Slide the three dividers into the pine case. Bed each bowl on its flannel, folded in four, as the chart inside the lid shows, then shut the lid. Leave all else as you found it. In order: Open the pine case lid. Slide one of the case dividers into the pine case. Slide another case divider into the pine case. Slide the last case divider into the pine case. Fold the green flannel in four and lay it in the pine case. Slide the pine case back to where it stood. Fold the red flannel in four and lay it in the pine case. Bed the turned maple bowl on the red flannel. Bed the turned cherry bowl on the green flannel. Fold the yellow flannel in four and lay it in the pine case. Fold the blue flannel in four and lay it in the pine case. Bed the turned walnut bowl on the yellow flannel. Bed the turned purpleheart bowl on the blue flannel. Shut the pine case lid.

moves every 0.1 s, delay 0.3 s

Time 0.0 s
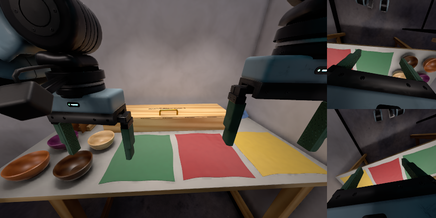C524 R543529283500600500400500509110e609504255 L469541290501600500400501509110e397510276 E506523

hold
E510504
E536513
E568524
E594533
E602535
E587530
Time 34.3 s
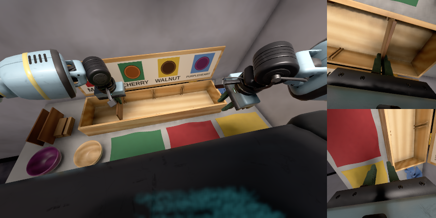C556 R560587316496598520480479596030e636534279 L443607334496598518402500478005e390533275 E488555

L500512500e502503501
L500516500
L500516500
L500517499
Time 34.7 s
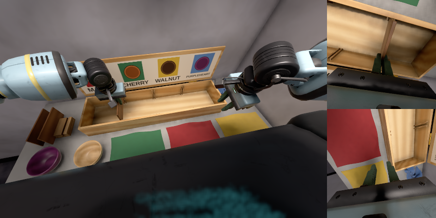C556 R560587316496598520480479596030e636534280 L443609334496598518402500478005e390533275 E488555

L500513500
L500511500
L500509500
L500506500
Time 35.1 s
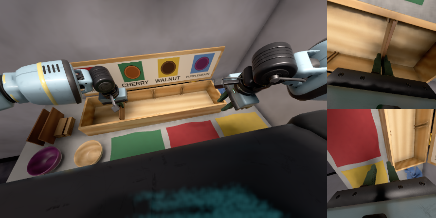C556 R560587316496598520480479596030e635534280 L443616334496598518402500478005e391537276 E488555

L500505500
L500503500
L500502500
hold
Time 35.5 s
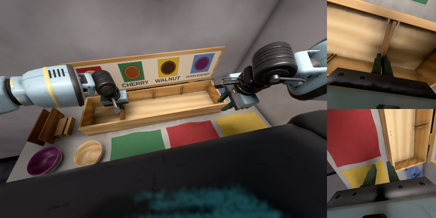C556 R560587316496598520479479596030e635534280 L442619334496598518402500478005e391539276 E488555

hold
L500502499500500500500
L500503499
hold
hold
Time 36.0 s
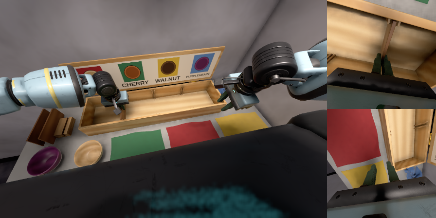C556 R560587316496598520480479596030e635534280 L442620335496598518402500478005e392540276 E488555

L500501500499500500515
L500498500
L500488500
L499478498e496485497
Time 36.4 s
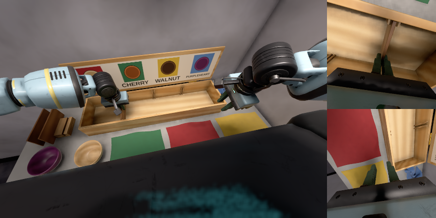C556 R560587317496598520480479596030e635534280 L442620335496598519402500478005e391540276 E488555

L495470496e492481494
L489466494e487481489
L476473492e480486482
L464484489500500500503e474492475
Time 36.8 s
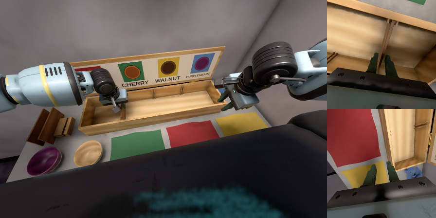C556 R560587316496598520479479596030e635534280 L442615334496598519402500479020e391537275 E488555

L457492487e472496471
L454495487e473498469
L452497487e473500466
L453496487e477501468
